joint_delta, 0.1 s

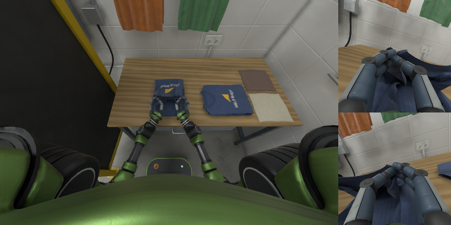R joints -15 -18 101 131 -35 -40, 540 -87 914, 98 1 21, 4 -98 -17, 0, tips 0 -6 144, 12 4 146, -12 8 146. L joints -16 -19 101 133 -34 -42, 538 85 914, 98 0 21, -3 -98 17, 0, tips 0 0 143, 12 -4 147, -12 -1 143. Torso joints 563. Base. Head 0 62. Camera 96 0 1550, 47 0 -88, 0 -100 0

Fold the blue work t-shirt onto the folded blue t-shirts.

R489485479553481435500t500517490i500487493m500486494 L490486478552476435500t500474481i500526485m500517489 B500500500
